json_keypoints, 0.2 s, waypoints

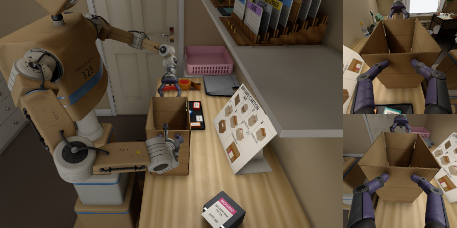R 410 -185 272, 1 90 -43, 100 -1 0, 50, tips 0 -34 146, 0 33 147. L 412 111 272, -1 -91 -42, -100 1 0, 50, tips 0 33 146, 0 -33 147. Base. Camera 441 -839 872, -2 80 -60, 100 1 -2
{"right": {"points": [409.4, -293.9, 323.2, 375.6, -185.2, 271.7, 445.3, -185.8, 271.9], "thumb": [0.0, -33.7, 145.9], "index": [0.0, 32.7, 146.8]}, "left": {"points": [412.6, 219.5, 322.8, 376.9, 111.1, 272.0, 446.4, 110.5, 272.0], "thumb": [0.0, 33.2, 146.2], "index": [0.0, -32.9, 146.7]}, "base": [0.0, 0.0, 0.000]}

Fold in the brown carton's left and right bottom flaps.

{"right": {"points": [409.3, -280.8, 322.6, 374.7, -171.8, 272.0, 445.3, -172.2, 272.1], "thumb": [0.0, -33.9, 146.0], "index": [0.0, 33.3, 146.1]}, "left": {"points": [413.1, 206.6, 322.1, 377.5, 98.0, 271.7, 446.8, 97.3, 271.7], "thumb": [0.0, 34.0, 146.5], "index": [0.0, -33.1, 146.9]}, "base": [0.1, 0.1, 0.000]}
